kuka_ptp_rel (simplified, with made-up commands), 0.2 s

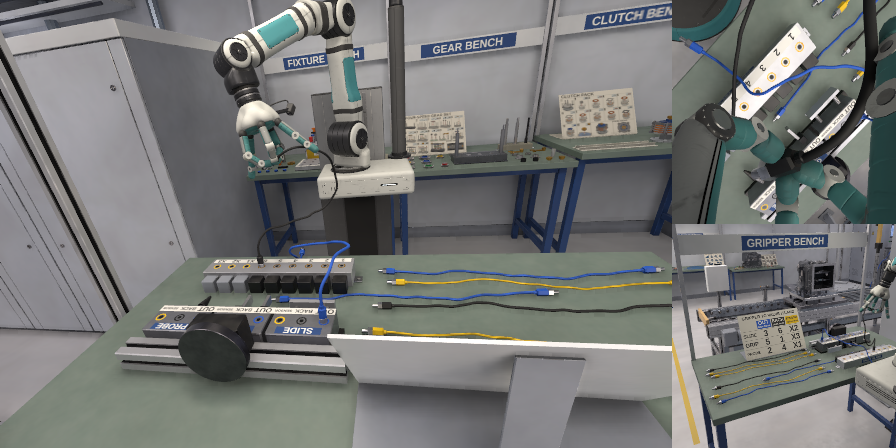R joints 33 -5 116 19 71 -29, 436 -153 316, 17 26 -95, 97 -20 12, 10, tips 0 -14 132, 100 -32 140, 7 11 131, -5 12 131, -95 -31 143. Torso joints 659. Base. Camera 1153 87 473, -90 -14 -41, -10 99 -11

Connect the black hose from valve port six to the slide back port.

PTP_REL {A1 -1.85, A2 3.98, A3 -4.65, A4 1.55, A5 -0.29, A6 2.36}
GRIP(0.1)
